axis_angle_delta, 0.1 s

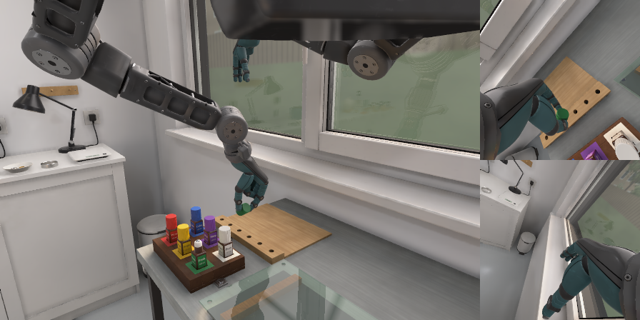R 672 -45 421, 0 0 -100, 100 1 0, 96, tips 15 -12 123, 21 106 124, 4 106 125, -13 107 122. L 381 39 106, 6 33 -94, -27 92 30, 9, tips 15 -30 124, 15 -65 125, 7 -44 68, -10 -40 59. Camera -325 234 432, 93 -25 -27, -26 -96 -3

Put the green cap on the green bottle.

right position: 0.0 0.0 -0.1; rotation: -0.18 0.51 -0.84 0.1
left position: -3.5 4.3 2.3; rotation: -0.11 0.98 -0.18 16.8; gripper: 0.0; thumb: 0.1 -1.3 -0.4; index: 0.2 1.2 -0.3; middle: 0.0 0.0 -0.2; ring: 0.0 -0.1 -0.2
